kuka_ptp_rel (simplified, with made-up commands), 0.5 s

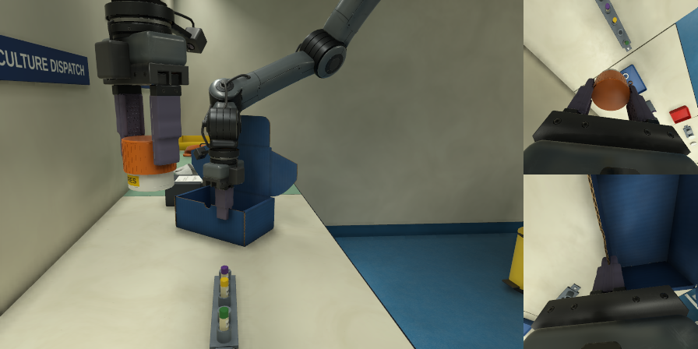R joints 33 9 -70 62 -59 -49 -56, 383 -25 71, 0 0 -100, -12 -99 0, 2. L joints 45 75 -76 130 -73 -27 -146, 271 331 280, 0 0 -100, -97 26 0, 58. Torso joints 683. Base. Camera -14 636 346, 40 -89 -23, -91 -42 2

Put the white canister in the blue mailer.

R: PTP_REL {A1 3.10, A2 7.31, A3 -12.93, A4 12.09, A5 -0.51, A6 4.46, A7 -22.39}
R: GRIP(0.0)
L: PTP_REL {A1 0.06, A2 -0.01, A3 0.04, A4 0.04, A5 -0.09, A6 0.05, A7 0.07}
L: GRIP(47.9)
